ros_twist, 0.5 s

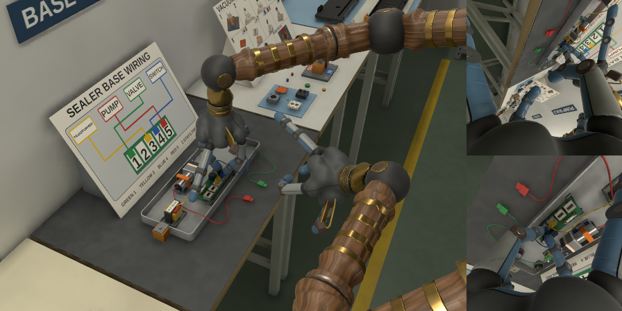R 795 -49 54, 0 0 -100, 100 2 0, 7, tips 0 -14 179, 146 0 157, 0 13 180, -146 0 157. L 596 -50 112, 78 -34 -53, 40 91 0, 27, tips 0 24 162, 146 0 157, 0 -23 163, -146 0 157. Base. Camera 321 750 873, 37 -67 -64, -88 -48 -1

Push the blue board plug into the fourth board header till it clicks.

right_twist: {linear: {x: 0.000, y: 0.000, z: -0.017}, angular: {x: 0.00, y: 0.00, z: 0.00}}
right_gripper: {position: 0.000}
right_thumb: {thumb_x: 0.000, thumb_y: 0.017, thumb_z: 0.000}
right_index: {index_x: 0.000, index_y: 0.000, index_z: 0.000}
right_middle: {middle_x: 0.000, middle_y: -0.010, middle_z: 0.001}
right_ring: {ring_x: 0.000, ring_y: 0.000, ring_z: 0.000}
left_twist: {linear: {x: -0.001, y: 0.000, z: 0.001}, angular: {x: 0.00, y: 0.00, z: 0.00}}
left_gripper: {position: 0.028}
left_thumb: {thumb_x: 0.000, thumb_y: 0.000, thumb_z: 0.000}
left_index: {index_x: 0.000, index_y: 0.000, index_z: 0.000}
left_middle: {middle_x: 0.000, middle_y: 0.000, middle_z: 0.000}
left_ring: {ring_x: 0.000, ring_y: 0.000, ring_z: 0.000}
cmd_vel: {linear: {x: 0.000, y: 0.000}, angular: {z: 0.000}}
